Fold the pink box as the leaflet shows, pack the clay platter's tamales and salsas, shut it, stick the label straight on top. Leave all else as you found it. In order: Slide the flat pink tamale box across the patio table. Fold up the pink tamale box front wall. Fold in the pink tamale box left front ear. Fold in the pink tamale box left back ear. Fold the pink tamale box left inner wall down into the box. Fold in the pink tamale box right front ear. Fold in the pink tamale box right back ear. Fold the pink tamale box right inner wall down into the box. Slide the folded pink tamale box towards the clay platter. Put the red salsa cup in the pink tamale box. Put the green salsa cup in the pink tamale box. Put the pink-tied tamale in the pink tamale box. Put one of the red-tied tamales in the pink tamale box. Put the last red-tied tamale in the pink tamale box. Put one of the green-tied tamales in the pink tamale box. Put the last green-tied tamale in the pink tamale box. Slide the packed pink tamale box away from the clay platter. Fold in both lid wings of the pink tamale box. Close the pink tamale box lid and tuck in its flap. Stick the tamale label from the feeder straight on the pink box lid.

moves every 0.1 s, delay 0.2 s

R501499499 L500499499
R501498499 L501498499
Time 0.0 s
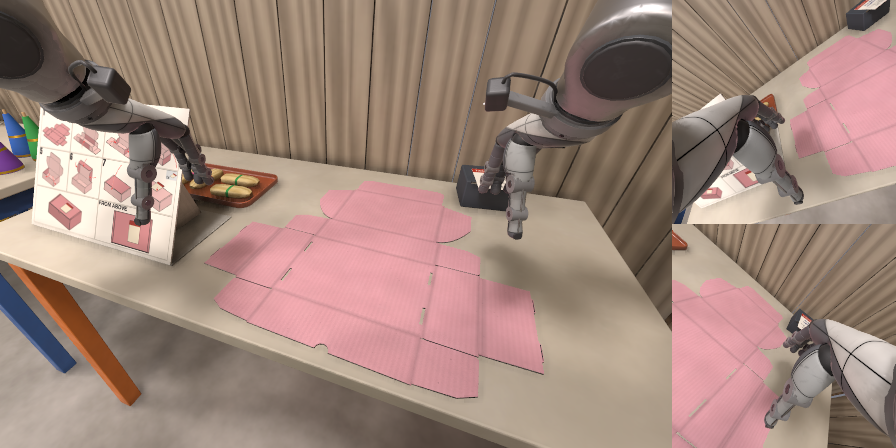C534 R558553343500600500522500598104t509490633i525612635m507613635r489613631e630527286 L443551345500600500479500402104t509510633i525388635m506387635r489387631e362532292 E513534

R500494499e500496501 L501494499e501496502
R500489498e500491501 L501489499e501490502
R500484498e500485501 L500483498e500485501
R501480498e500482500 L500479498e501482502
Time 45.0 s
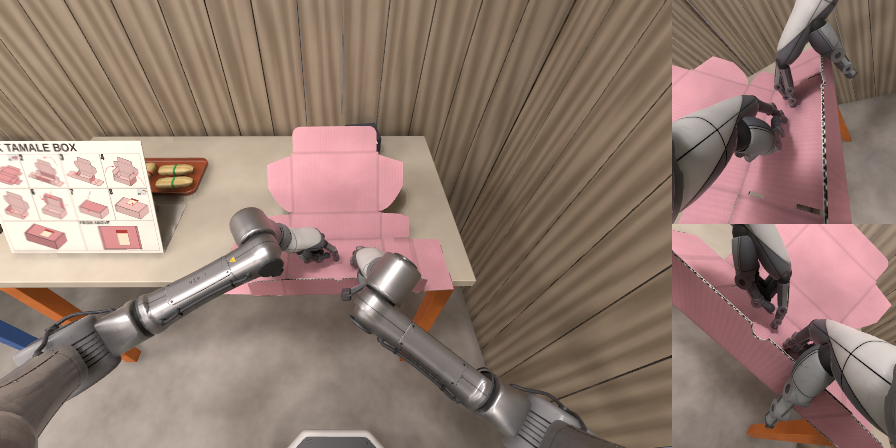C549 R516666347500600503479497598104t509491633i525611635m506611634r489613631e583642263 L484661359506600504414507450000t527415602i531393635m505456570r489460563e395620288 E500549

L475455493499506501500i500490497
Rt500499500 L469464486499507501500
Rm500505502 L462476479499507501500i500498499
L458487474498506501500
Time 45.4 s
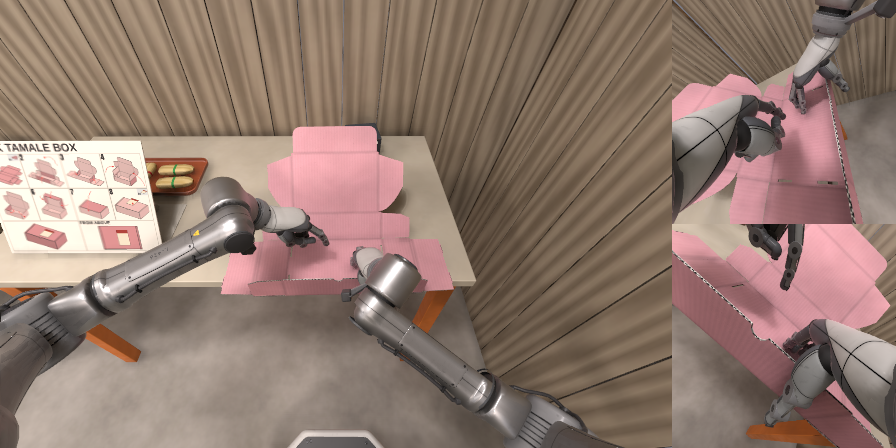C549 R516666347500600504479496598104t509491633i525611635m506611635r489613631e583642263 L474643356504600503410505457000t527415602i531382631m505456570r489460563e383608290 E500549

Rm500506502 L457494470498506502500
Rm501506501 L458497470498506502500
L458497470498506502500e467476466
Rm501507500 L457498470498506502500e468473464
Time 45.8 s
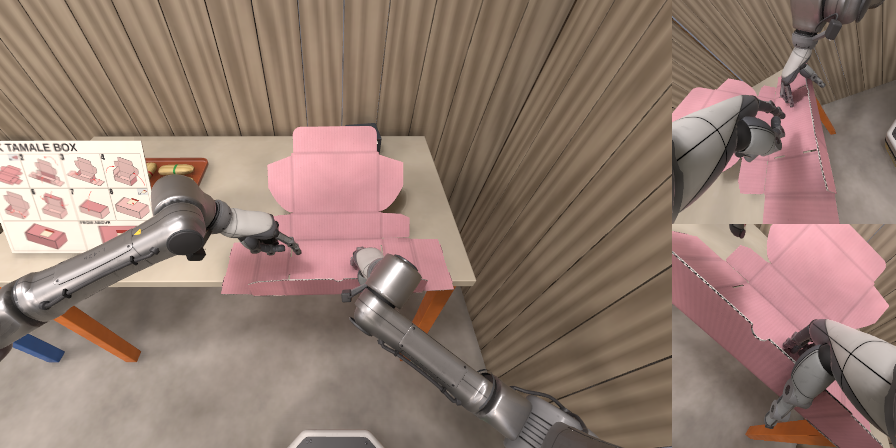C549 R517666347500600504479496598104t509490633i525611635m506611636r489613631e584642263 L457639345502600502407503464000t527415602i531381631m505456570r489460563e368598278 E500549

L460504470498505502500
L466515472498504503500
Rm501507500 L477528476498502504500
Rm501507500 L489541484498499504500
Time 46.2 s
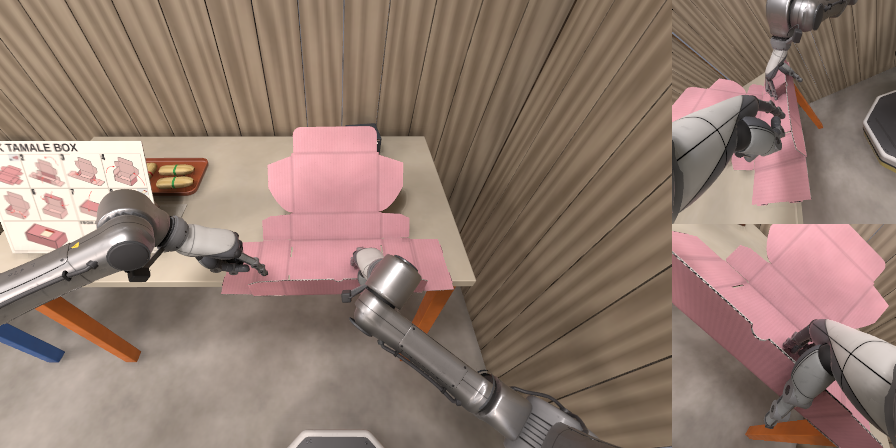C549 R517666347500600504480496598104t509490633i525611635m506612636r489613631e584642263 L440642333500600501404500471000t527415602i531381631m505456570r489460563e357589264 E500549

Rm501508500 L498537491498498504500
L501520496
hold
L501500499
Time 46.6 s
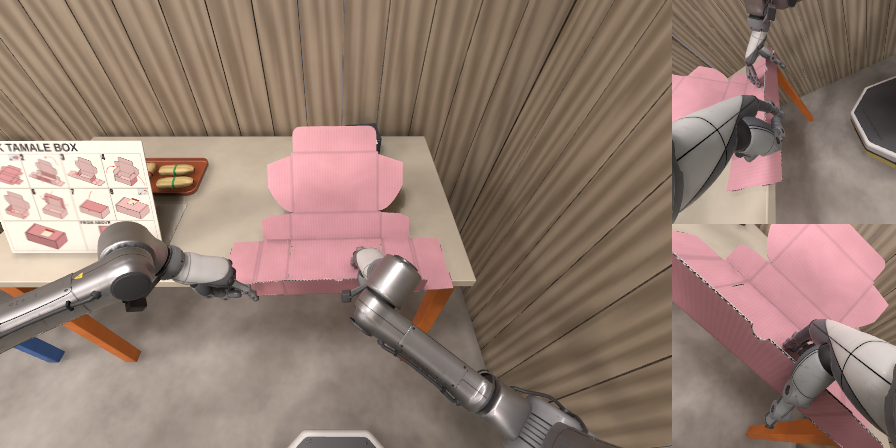C549 R517667347500600504480496598104t509490633i525611635m507616635r489613631e584642263 L437655328495600498405495470000t527415602i531381631m505456570r489460563e358594259 E500549

Rm500503500
Rt500501500m500502501
Rm501501501
L502499501
Rm501500501
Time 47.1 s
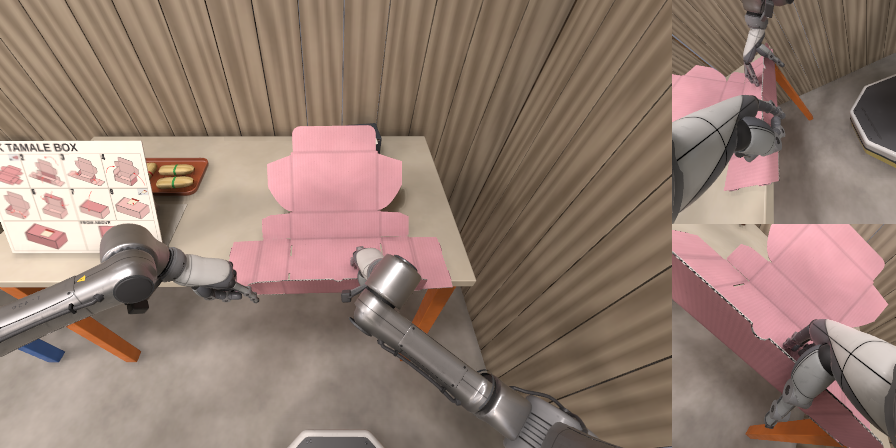C549 R517667347500600504480496598104t509490633i525611635m506616635r489613631e584642263 L437655327495600498405495470000t527415602i531381631m505456570r489460563e358594259 E500549

Rt500501500
Rm501499501
Rt500501500m500498501
Rt500501500 L501500502500499500500
Rt500501500m500497502 L502498510500494502500
